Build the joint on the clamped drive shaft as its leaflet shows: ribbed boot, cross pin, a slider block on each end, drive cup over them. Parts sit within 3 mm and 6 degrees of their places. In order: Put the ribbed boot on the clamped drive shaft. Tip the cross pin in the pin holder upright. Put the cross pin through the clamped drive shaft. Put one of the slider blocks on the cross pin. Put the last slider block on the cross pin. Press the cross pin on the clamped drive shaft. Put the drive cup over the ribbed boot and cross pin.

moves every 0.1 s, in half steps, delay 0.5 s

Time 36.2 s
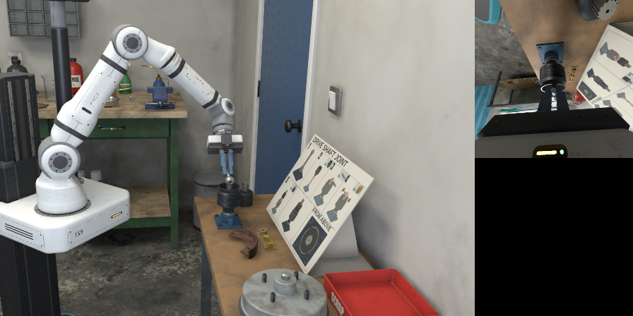C518 R499627600514575436598498519009e422530607

R551518461547532479500
R541522461546532478500
R535524461546534478500
R528526461547534479500
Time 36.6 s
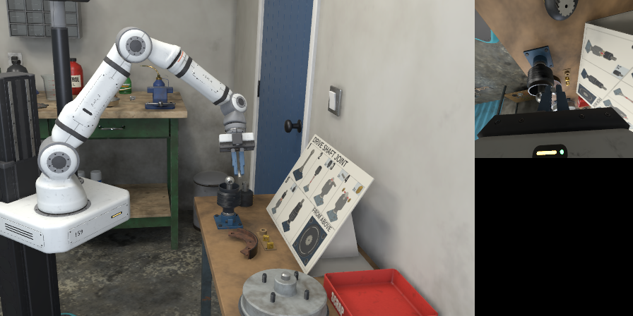C518 R510627598512584448599490506009e426531604

R524526462547534479500
R520528460547532479500
R517528459547532479500
R513530460547532479500
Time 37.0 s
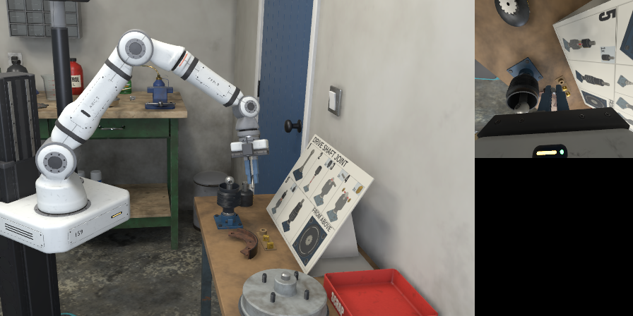C518 R519631590515595474595479479009e429532595

R511530462547534479500
R511530462547534479500
R510532460547534479500
R506538465543530480500
